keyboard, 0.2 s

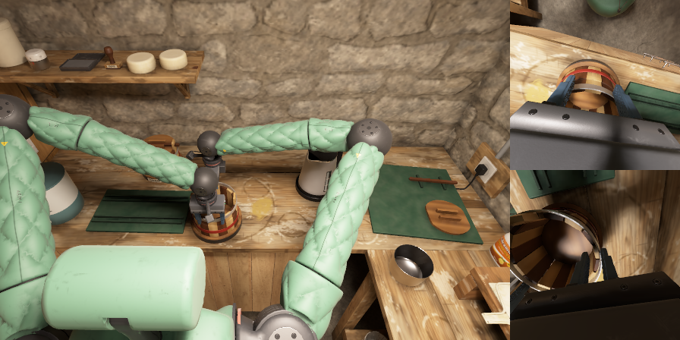R -156 816 760, -1 100 4, 0 -4 100, 21. L -157 829 593, 0 100 3, -100 0 0, 71. Base. Camera 1873, 0 70 71, 100 0 0

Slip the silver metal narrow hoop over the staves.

R> f9 k1 x2 L> f6 k1 x1
